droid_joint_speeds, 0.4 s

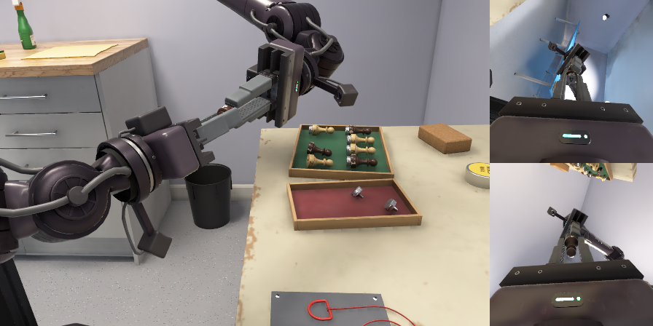R joints 39 0 -52 74 -42 19 9, 447 282 192, -10 99 7, -94 -7 -34, 26. L joints 6 89 -28 95 -19 75 -28, 442 313 197, 13 -98 -13, 22 -10 97, 19. Torso joints 689. Camera 803 -10 350, -67 61 -43, 69 72 -5

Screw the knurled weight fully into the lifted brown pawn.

[-0.10, -0.28, 0.48, -0.28, -0.60, -0.17, 1.76, 1.00, 0.12, 0.01, -0.13, 0.01, 0.03, -0.01, -2.20, 0.88, 0.000]
